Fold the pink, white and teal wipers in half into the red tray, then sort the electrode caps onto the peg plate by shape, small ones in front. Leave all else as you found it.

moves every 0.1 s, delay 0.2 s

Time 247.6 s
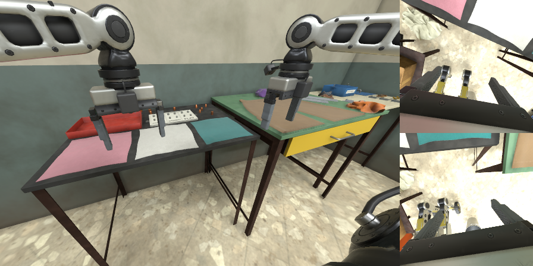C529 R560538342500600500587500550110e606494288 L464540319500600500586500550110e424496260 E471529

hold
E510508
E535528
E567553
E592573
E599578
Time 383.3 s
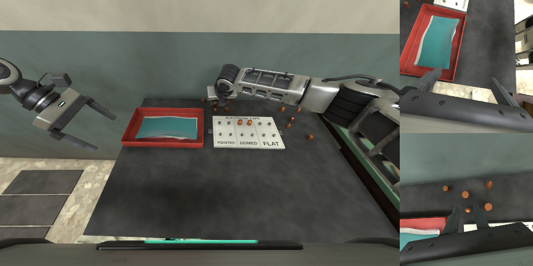C552 R520599376494586551599500513031e581542305 L430576314557582498495500400109e374524247 E500552

R500516499
R500510500
R500505500
hold
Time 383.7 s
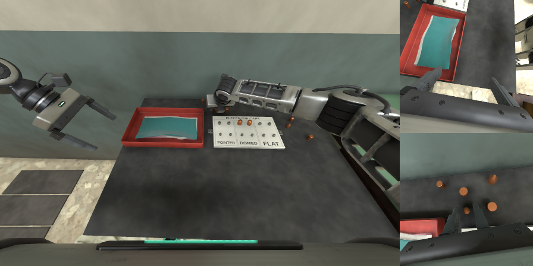C552 R520607375493586551599500513031e580545304 L430576314557582498495500400109e374524247 E500552

hold
hold
R500500500500500500469
hold
hold
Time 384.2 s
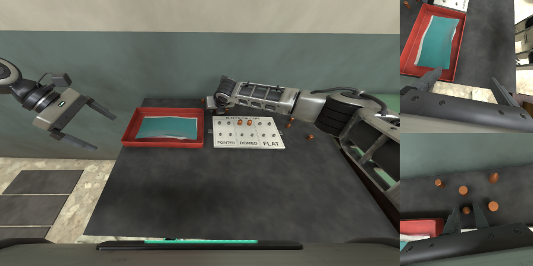C552 R520608375493586551599500513020e580546304 L430576314557582498495500400109e374524247 E500552

hold
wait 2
R500497500
R500492500
R500485500e504488502
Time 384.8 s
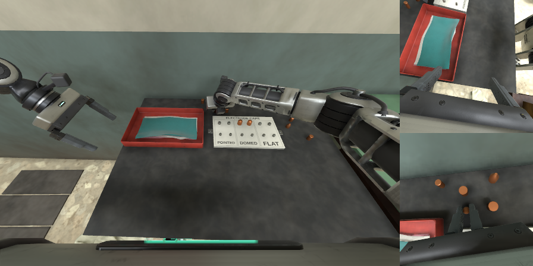C552 R520608375493586551599500513015e580546304 L430576314557582498495500400109e374524247 E500552

R500479500e503488503
R501475500e505487502
R502476497
R506480491499501500500
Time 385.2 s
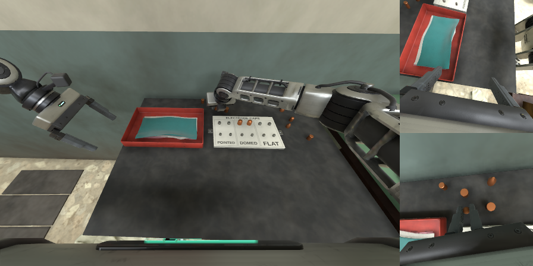C552 R520599375493586551599500513015e581541305 L430576314557582498495500400109e374524247 E500552

R511485483499502500500
R517492474500503500500
R523497466500504500500
R525500461500504500500
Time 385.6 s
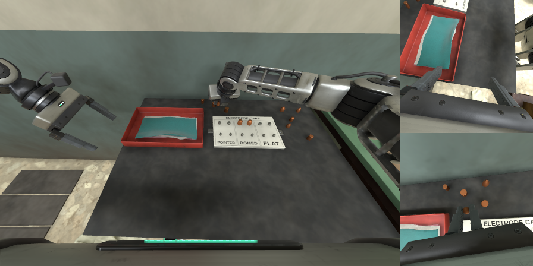C552 R524593370494586551599500511015e589538303 L430576314557582498495500400109e374524247 E500552

R526501461500504500500
R526501461500504500500e529497480
R525501461499504500500
R525501462499504500500
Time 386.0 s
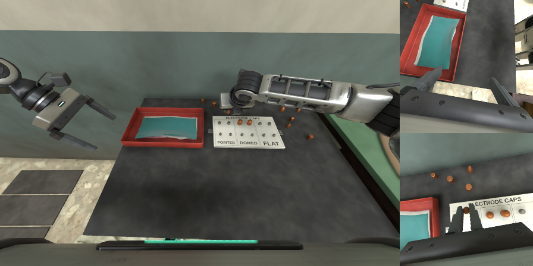C552 R534593354497585552600500505015e603538295 L430576314557582498495500400109e374524247 E500552

R523503465499504500500
R516508475
R508512487
R503515495
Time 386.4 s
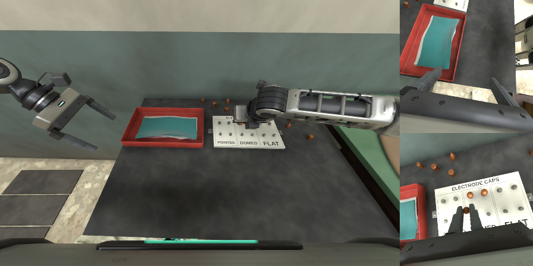C552 R544593339500586551600500500015e612538286 L430576314557582498495500400109e374524248 E500552

R501515499500501500500
R500512500
R500507500
hold
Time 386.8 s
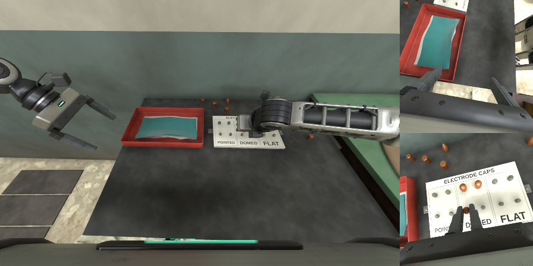C552 R546600337500586551600500499015e613540285 L430576314557582498495500400109e374524247 E500552

hold
hold
R500502500
R500504500
R500506500
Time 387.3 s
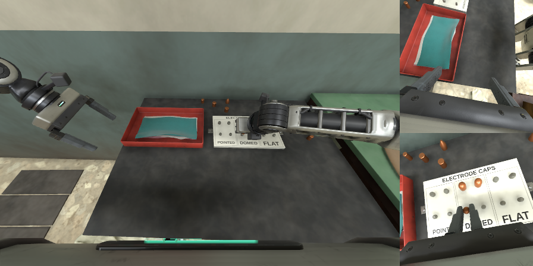C552 R546601337500586551600500499015e613541285 L430576314557582498495500400109e374524247 E500552

R500506500
R499506500
R499506500
R500506500
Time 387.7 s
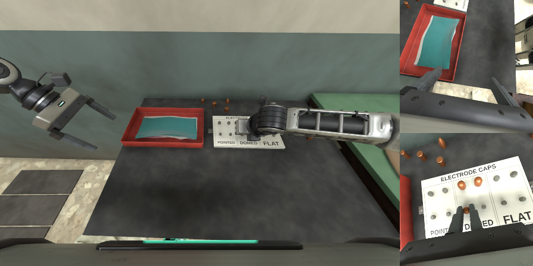C552 R546603337500586551600500499015e612542285 L430576314557582498495500400109e374524247 E500552

R500505500
Re499497502
hold
hold
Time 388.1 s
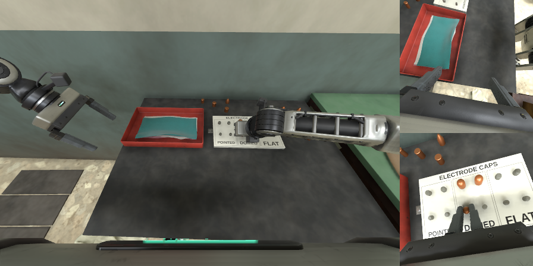C552 R546605337500586552600500499015e612542285 L430576314557582498495500400109e374524248 E500552

hold
R500501500500500500510
R500500500500500500509
R500496500
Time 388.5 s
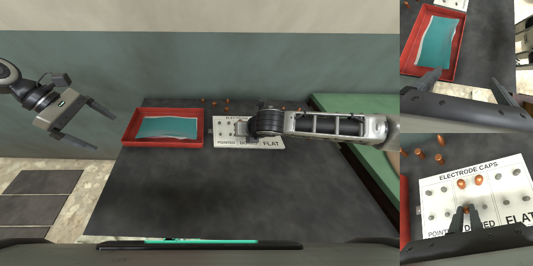C552 R546605337501586552600500499024e612542285 L430576314557582498495500400109e374524248 E500552

R500491500
R500485500
R500480500
R502476500
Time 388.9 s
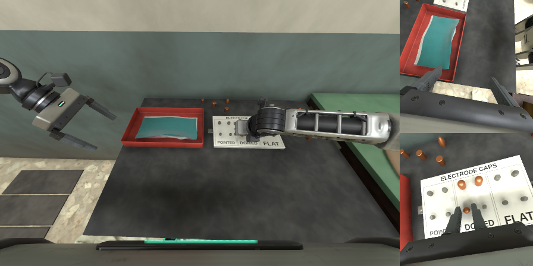C552 R546601337500586552600500499024e612541285 L430576314557582498495500400109e374524247 E500552

R506475502
R520483508500501500500
R535493514500503500500
R544499517500504500500
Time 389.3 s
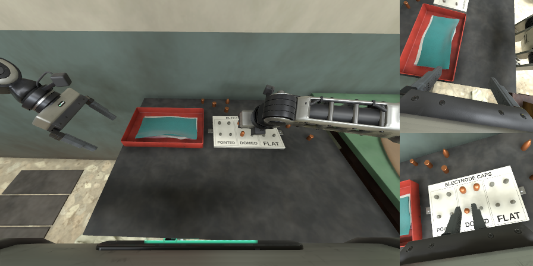C552 R552592339501586552600500498024e615536283 L430576314557582498495500400109e374524247 E500552

R545500517500504500503
R545501517500504500500e513491481
R546501518500503500500
R546500518500503500500
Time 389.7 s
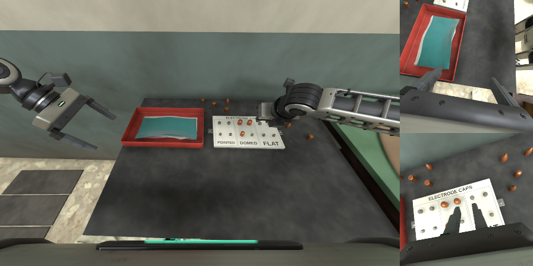C552 R568592346504586551600500493027e622533274 L430576314557582498495500400109e374524247 E500552

R546501517500504500500
R546501517500504500500
R546500517500504500503
R545500517500504499500
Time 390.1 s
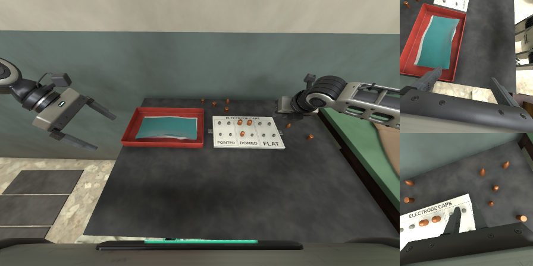C552 R588593354506586551599500488027e626531268 L430576314557582498495500400109e374524247 E500552

R543502516500504499500
R535507513
R524512509501502500500
R512518505e498502504
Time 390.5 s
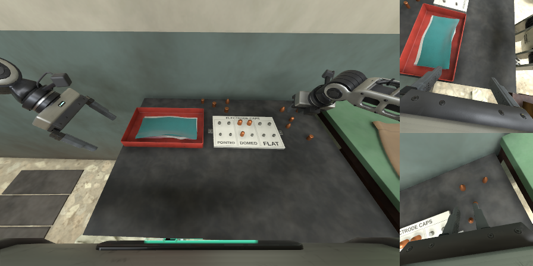C552 R606595361509586550598500483030e626532267 L430576314557582498495500400109e374524247 E500552

R504523501
R500523500
R500523499
R500517500
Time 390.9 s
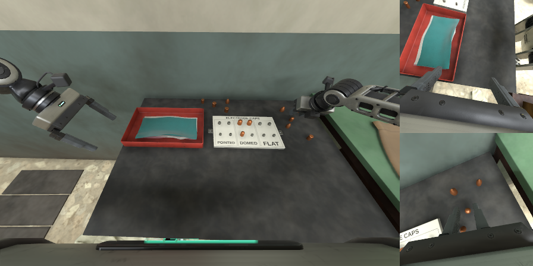C552 R608603362510586551598500482030e625533269 L430576314557582498495500400109e374524247 E500552

R500511500
hold
hold
R500500500
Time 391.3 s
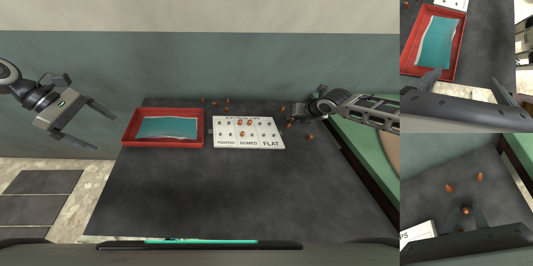C552 R608608362510586551598500482030e624535270 L430576314557582498495500400109e374524247 E500552

hold
R500500500500500500470
hold
hold
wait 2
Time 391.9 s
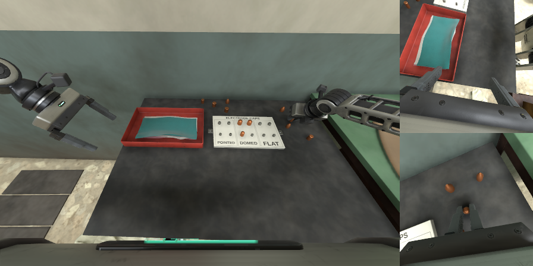C552 R608608362510586551598500482015e624535270 L430576314557582498495500400109e374524247 E500552

hold
R500497500
R500492500
R500485500
R500479500
R500475500
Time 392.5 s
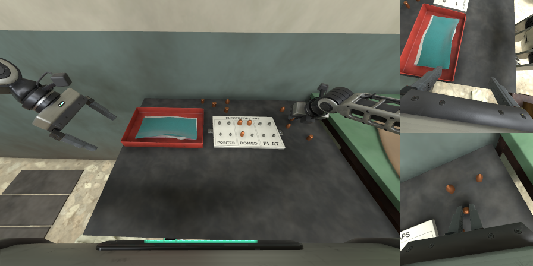C552 R608605362510586551598500482015e625534269 L430576314557582498495500400109e374524247 E500552

R497476499
R490480495500499500500
R480485491500498500500
R470492486500497500500
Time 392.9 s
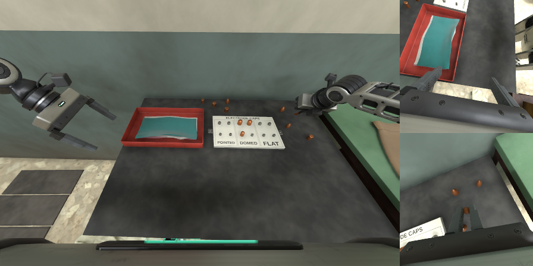C552 R606595361509586551598500482015e626532267 L430576314557582498495500400109e374524247 E500552

R461497483499496500500
R457500481499496500500e499498503
R457501481500496500500
R457501480500496500500
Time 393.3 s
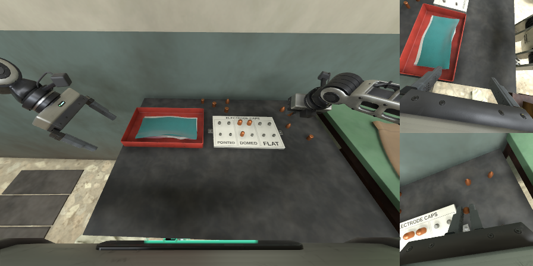C552 R589593353507586551599500488015e626531267 L430576314557582498495500400109e374524247 E500552

R457501480500496501500
R457500480500496500500
R457500480500495500500
R458501481499495500500
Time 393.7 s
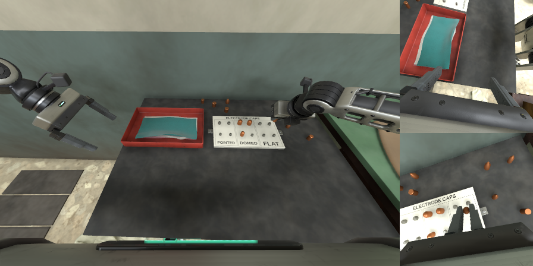C552 R571593344504585552600500494015e625532270 L430576314557582498495500400109e374524247 E500552

R461503482499496500500e490503518
R472507487e492504514
R485511494500499500500
R494514498500499501500
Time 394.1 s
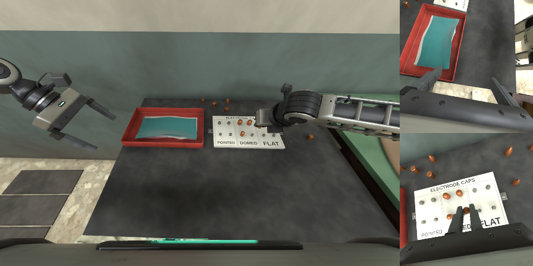C552 R558594338501586551600499498015e620535277 L430576314557582498495500400109e374524247 E500552

R499515499
R500511500
R500507500
R500503500
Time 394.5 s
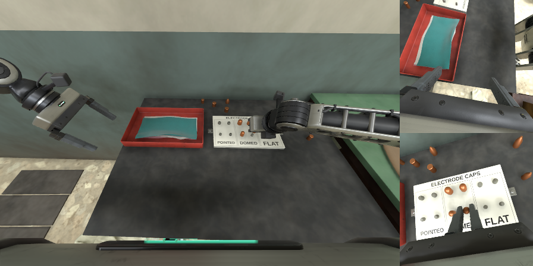C552 R556600337500586551600500499015e619537277 L430576314557582498495500400109e374524247 E500552

hold
hold
hold
R500502500
R500504500
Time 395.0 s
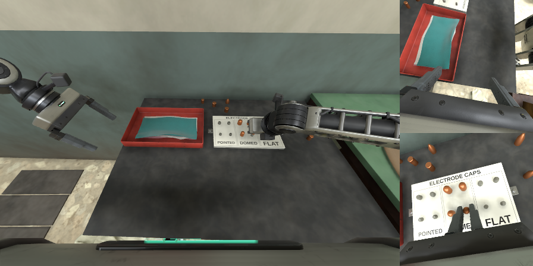C552 R556600337500586551600500499015e619538277 L430576314557582498495500400109e374524247 E500552

R500506500
R500507500
R500507500
R500506500
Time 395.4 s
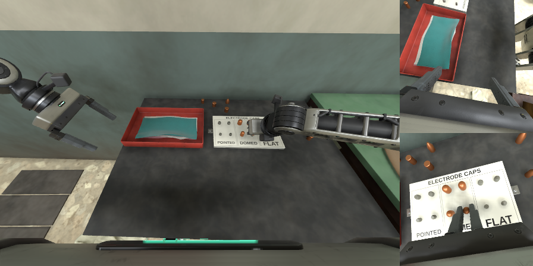C552 R556603337500586551600500499015e619539277 L430576314557582498495500400109e374524247 E500552

R500505500
R500504500
R500503500
hold
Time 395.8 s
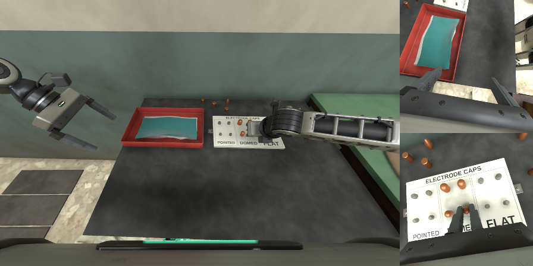C552 R556605337500586552600500499015e619540277 L430576314557582498495500400109e374524248 E500552

hold
R500501500500500500510
R500500500500500500508
R500497500
R500493500
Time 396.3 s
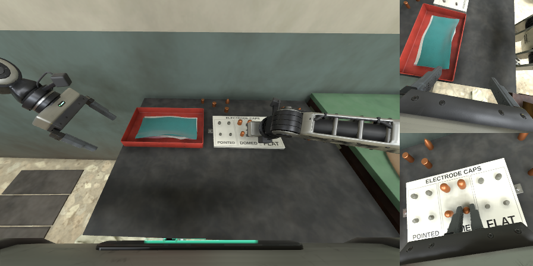C552 R556605337500586552600500499025e619540277 L430576314557582498495500400109e374524247 E500552

R500487500
R501481500
R501476500
R503475500
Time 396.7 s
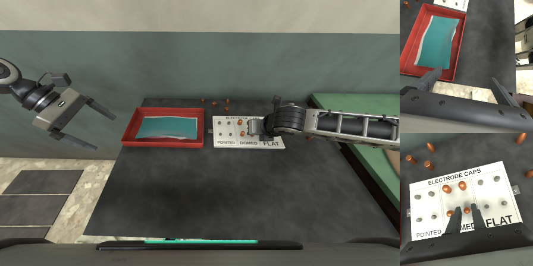C552 R556600337500585552600500499023e619538277 L430576314557582498495500400109e374524247 E500552

R516482499499501500500
R531491499499502500503e515486478
R541498499500503500500
R545500498500503500500
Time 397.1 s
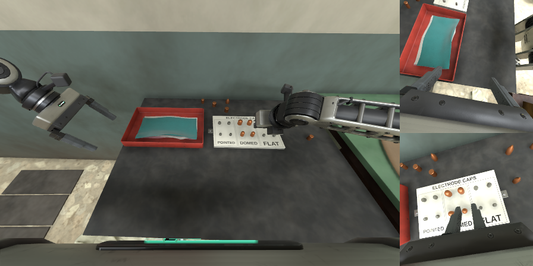C552 R563592337501586551600500498026e624533272 L430576314557582498495500400109e374524247 E500552

R546501498500503500500
R546501498500503500500
R546501498500503500500
R547501498500504500503
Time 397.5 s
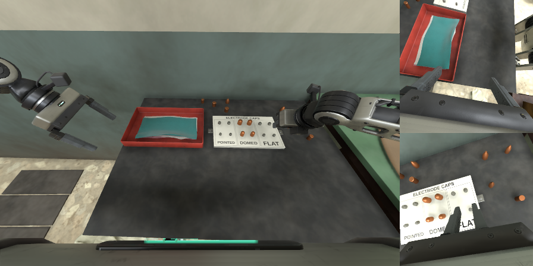C552 R582592336503586551600500494026e630529258 L430576314557582498495500400109e374524247 E500552

R546501498500504499500
R546501498500503499500
R545501498500503500500
R543502498500503500500
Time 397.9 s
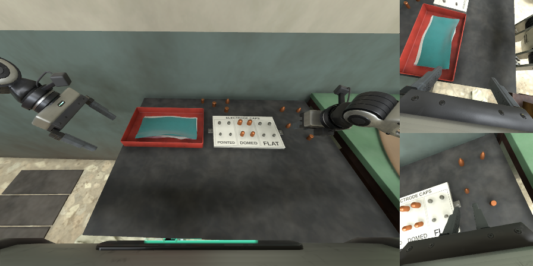C552 R604593336506586551599500488029e632526247 L430576314557582498495500400109e374524247 E500552

R532508499
R519514500500501500500
R508520500
R502522500
